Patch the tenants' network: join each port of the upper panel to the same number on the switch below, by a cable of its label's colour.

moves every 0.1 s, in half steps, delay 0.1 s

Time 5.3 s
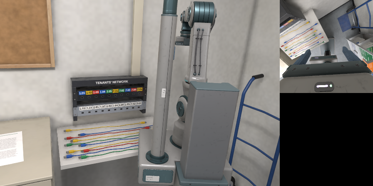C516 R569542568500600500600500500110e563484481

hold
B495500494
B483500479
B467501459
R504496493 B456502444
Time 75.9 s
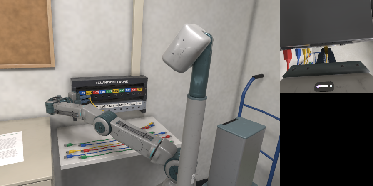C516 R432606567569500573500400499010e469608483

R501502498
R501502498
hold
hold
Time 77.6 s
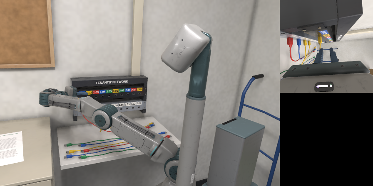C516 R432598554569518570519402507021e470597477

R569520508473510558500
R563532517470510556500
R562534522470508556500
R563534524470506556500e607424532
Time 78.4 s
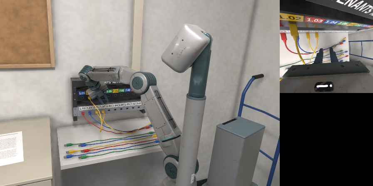C516 R459610560532585542583454531021e510558486

R556530522479526552500
R554530520488538545500
R551530519494548537500
R554532520501554527500
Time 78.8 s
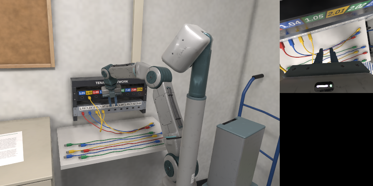C516 R470617565507596528598489514021e526551487

R558534523507558517500
R561536524510560506500
R561536524508560500500
R560536522510562497500
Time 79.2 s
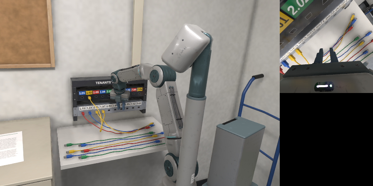C516 R482624569509595529596500472021e530549485

R563536524509562495500
R561536524509562493500
R563538524507562494500e485520529
R565540523506560492500
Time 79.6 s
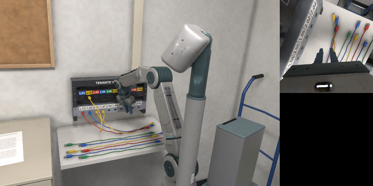C516 R495632574525593527574500433021e527551487

R570544526506556492500
R577556528505538495500
R585564528
R579564523500504500500
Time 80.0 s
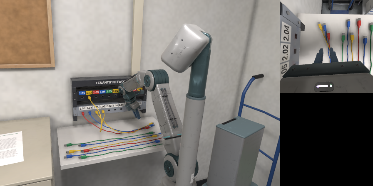C516 R510642579537591520548500412021e525556494

R561554518
R541542511
R526528505
R513512503
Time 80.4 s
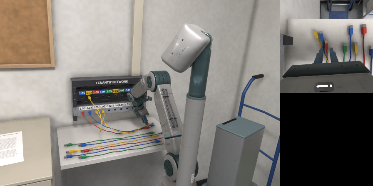C516 R522653583537591520548500412021e528558498

hold
hold
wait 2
R505512503
R510524506501498498500
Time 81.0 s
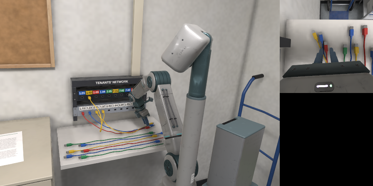C516 R523654583537591520548500412021e528558499

R510530506
R503524503500498500496
R501512502
R502504499
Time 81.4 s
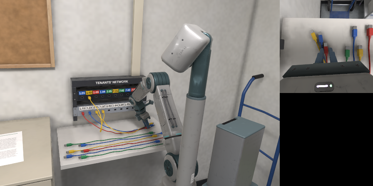C516 R525659584537591521549500413017e527560501

R506500490
R512500482
R508506485
R502512493
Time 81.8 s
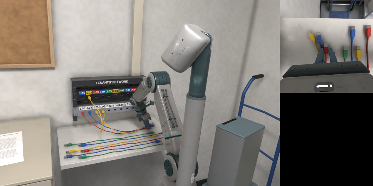C516 R526659581537591521549500413017e528559500

hold
R499508498500500500482
hold
hold
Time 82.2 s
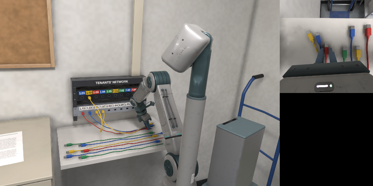C516 R526660581537590522549501413013e528559499

hold
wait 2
R491494496
R479476491498498499500e504492493
R459446487498484499500
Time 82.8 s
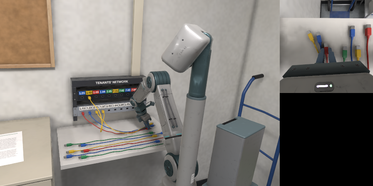C516 R526659581537590522549501413013e528558499

R443424481500470500500
R422414474500456500500
R408416470500448500500
R400420468500446500500
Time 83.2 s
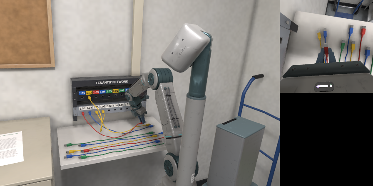C516 R514646577533590528565500424012e529553491

R395424467500446500500
R391428466500444500500
R392430464498444501500
R392428464498444501500
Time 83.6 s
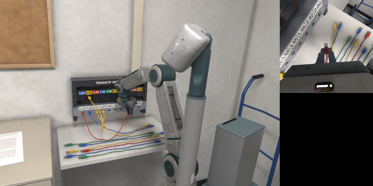C516 R492630571520590538589500455012e530547482

R391428466501444502500
R391428466501444502500
R393430466500444500500
R394436472500446500500
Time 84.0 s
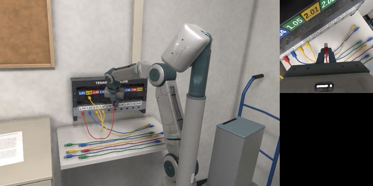C516 R470615564503590543600500494012e529546478

R398448483500450500500e480518526
R416472505501460502500
R437496526501470502500
R461510530500482500500
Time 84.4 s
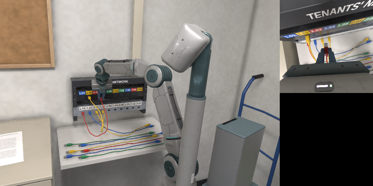C516 R449604561488590541596499529012e525549482

R480514524500492500500
R496510514
hold
hold
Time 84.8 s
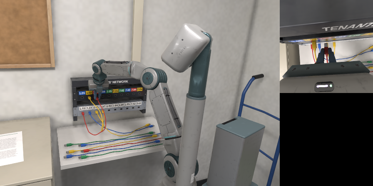C516 R444606566484590540593500537012e521553488

hold
R500500500
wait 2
R498500507
R494500514498500501500
R492500517
